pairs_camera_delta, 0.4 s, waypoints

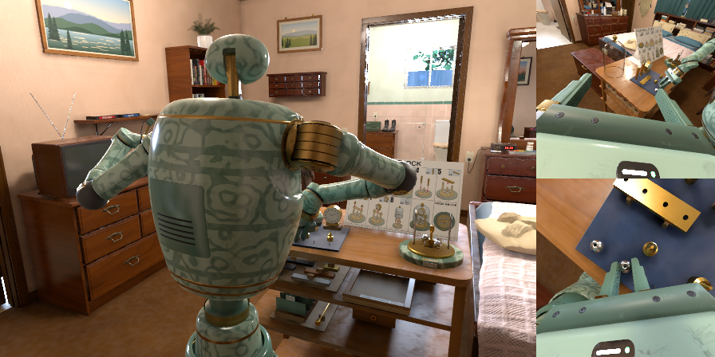R 114 216 1317, -18 76 63, 91 -12 41, 21. L -333 -107 1397, 93 16 33, 27 32 -91, 110. Base. Camera 537, -2 -97 -23

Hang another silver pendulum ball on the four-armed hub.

R: position x=+15 y=-37 z=-19 rotation rx=+0.1 ry=+2.8 rz=+0.7 grip=-21 | L: position x=+0 y=+0 z=+0 | base forward=+0 left=+0 turn_left=+0.0
